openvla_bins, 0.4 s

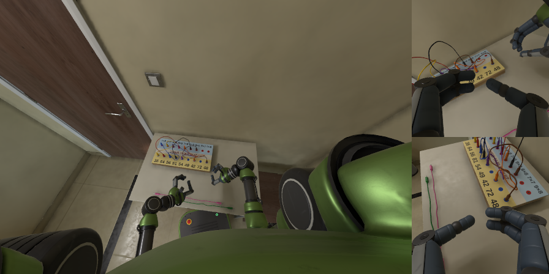R 40 233 872, -63 12 76, 40 -80 46, 17, tips 0 -17 129, 12 16 131, -12 16 131. L -109 243 793, 35 -51 79, 78 62 6, 17, tips 0 18 129, 12 -17 131, -12 -16 131. Base. Camera 1002, 0 -54 -84

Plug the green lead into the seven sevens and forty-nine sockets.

145 177 127 115 158 95 34 128 128 128 128 128 128 128 128 128 87 150 154 90 108 190 35 128 128 128 128 128 128 128 128 128 128 128 128
